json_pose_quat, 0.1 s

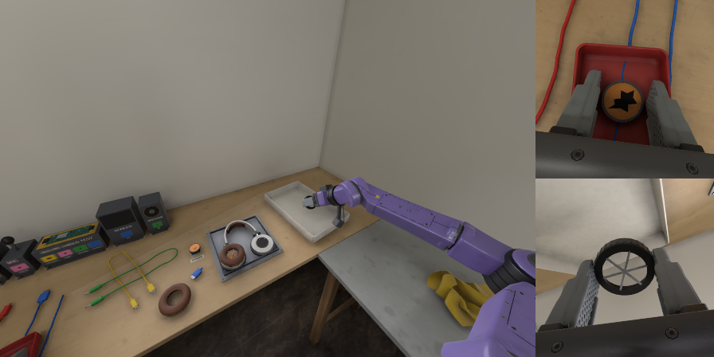R 595 -412 122, 73 14 -67, -3 98 18, 54. L 463 449 27, 71 11 -69, 15 -99 -1, 46. Base. Camera 134 -34 570, 80 -32 -51, -38 -93 0
{"right": {"position": [0.595, -0.412, 0.122], "rotation": [0.395, 0.022, 0.914, 0.087], "gripper": 0.054}, "left": {"position": [0.463, 0.449, 0.027], "rotation": [0.033, -0.917, -0.069, -0.390], "gripper": 0.046}, "base": [0.000, 0.000, 0.000]}

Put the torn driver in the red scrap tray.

{"right": {"gripper": 0.049}, "left": {"position": [0.463, 0.449, 0.036], "rotation": [0.032, -0.918, -0.069, -0.390], "gripper": 0.054}}
